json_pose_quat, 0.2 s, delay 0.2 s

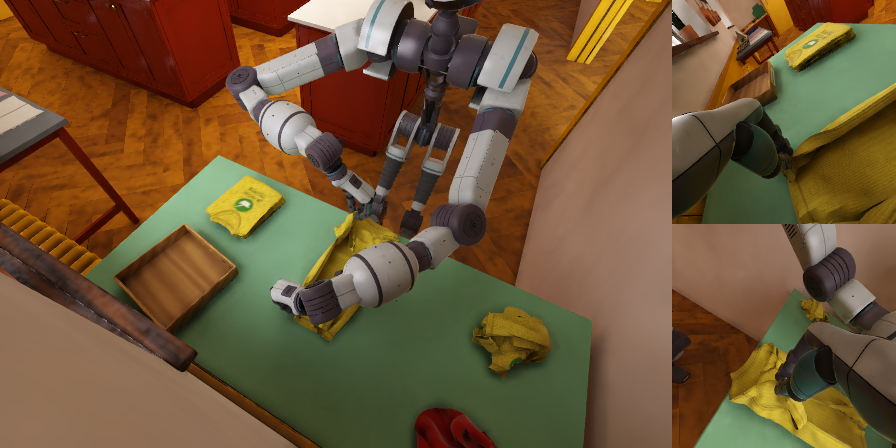R 493 -41 130, 0 0 -100, 0 100 0, 0, tips 21 43 155, 30 61 154, 5 65 155. L 851 -73 48, 0 0 -100, 0 100 0, 0, tips 22 -45 154, 30 -63 155, 6 -60 154. Base. Camera 1106 192 974, -51 -26 -82, -48 87 2
{"right": {"position": [0.493, -0.041, 0.130], "rotation": [0.002, 0.000, 1.000, 0.002], "gripper": 0.000, "thumb": [0.021, 0.043, 0.155], "index": [0.030, 0.061, 0.154], "middle": [0.005, 0.065, 0.155]}, "left": {"position": [0.851, -0.073, 0.048], "rotation": [0.001, -0.002, 1.000, 0.000], "gripper": 0.000, "thumb": [0.022, -0.045, 0.154], "index": [0.030, -0.063, 0.155], "middle": [0.006, -0.060, 0.154]}, "base": [0.000, 0.000, 0.000]}

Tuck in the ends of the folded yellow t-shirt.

{"right": {"position": [0.491, -0.005, 0.110], "rotation": [0.003, 0.000, 1.000, 0.004], "thumb": [0.023, 0.066, 0.148], "index": [0.029, 0.053, 0.151], "middle": [0.006, 0.058, 0.152]}, "left": {"position": [0.851, -0.067, 0.046], "thumb": [0.023, -0.063, 0.148], "index": [0.029, -0.051, 0.151], "middle": [0.007, -0.056, 0.152]}}
